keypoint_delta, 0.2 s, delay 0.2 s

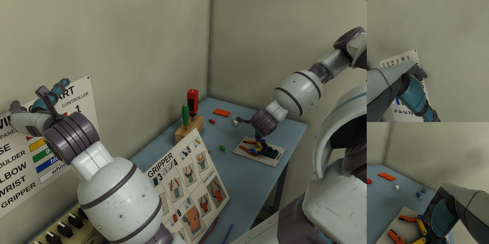R 347 807 1192, 3 95 30, 52 -28 81, 0, tips 30 54 101, 26 60 154, 8 55 93. L -366 372 734, -14 -9 99, 90 -43 9, 119, tips 21 14 152, 30 -130 154, 6 -130 154. Base. Camera 868, 0 52 85, 100 0 0

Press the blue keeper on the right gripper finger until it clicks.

R500503501t500501499i500500500m500499500 L500500500t500500500 B500500500
